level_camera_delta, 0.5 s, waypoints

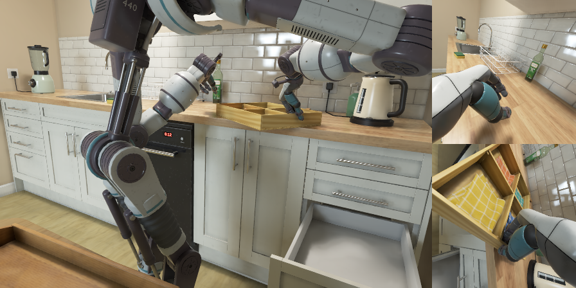R 347 171 1146, 52 85 1, -22 13 97, 1, tips 22 46 153, 31 66 155, 6 70 153. L -23 99 1514, 45 68 58, 71 11 -69, 30, tips 22 -33 153, 30 -83 155, 6 -83 155. Base. Camera 1128, 1 25 97, 100 -3 0

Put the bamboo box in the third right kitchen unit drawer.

R468501549500490500499t506530487i499486495m500492497 L500500500500500500499t499500500i500500500 B504499451
